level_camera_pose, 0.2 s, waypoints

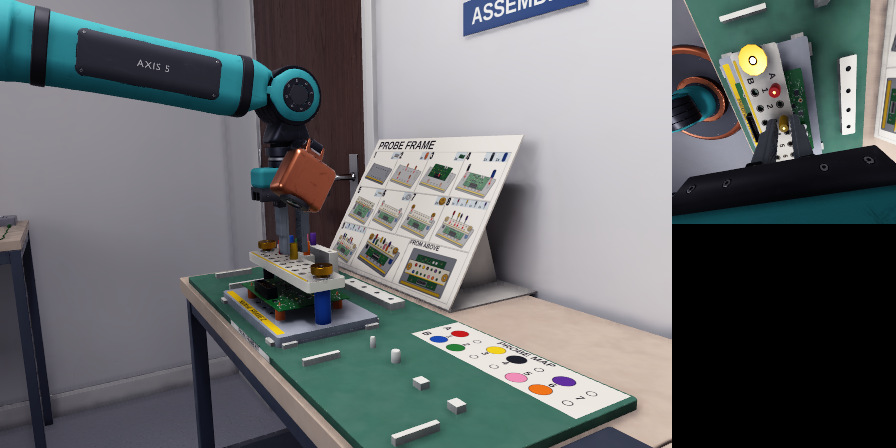R -71 157 790, 0 100 0, 88 0 47, 18. Camera 265, -1 16 99, 100 3 0
R482539448500600500588500547018

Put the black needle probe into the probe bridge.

R482535448
